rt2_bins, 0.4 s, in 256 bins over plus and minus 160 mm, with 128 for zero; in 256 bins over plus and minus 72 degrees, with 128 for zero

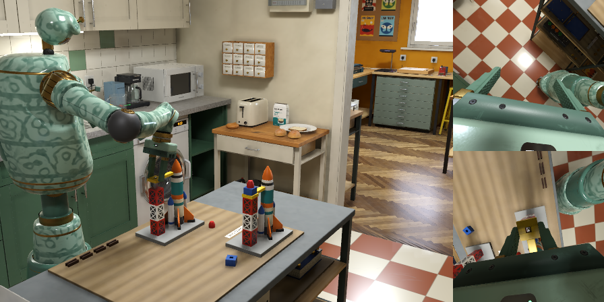R 302 -333 232, -23 -12 -96, -48 88 0, 39. L 264 443 271, 43 -25 -87, -51 -86 0, 110. Base. Camera -154 -1830 759, 42 87 -27, 90 -43 0

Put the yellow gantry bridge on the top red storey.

0 128 128 119 128 128 128 188 128 128 128 128 128 128 0 128 128 128
